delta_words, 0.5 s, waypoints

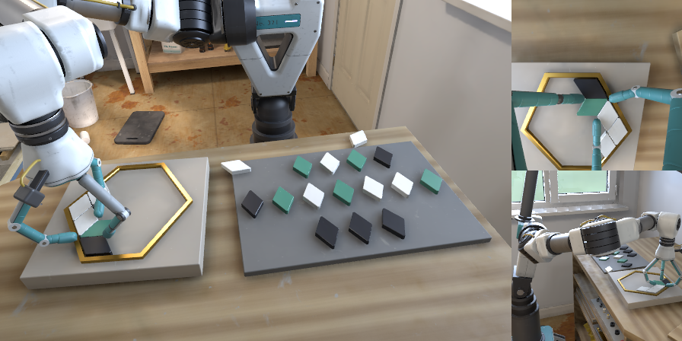R -276 435 373, 0 100 0, -90 0 45, 48, tips 0 -30 168, 27 15 168, -27 15 169. Base. Camera 458, -3 63 77, 100 5 0

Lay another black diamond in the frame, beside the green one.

R right 71 up 23 near 2 ccw 13 open 1t500500500i500499500m500500500 B500500500
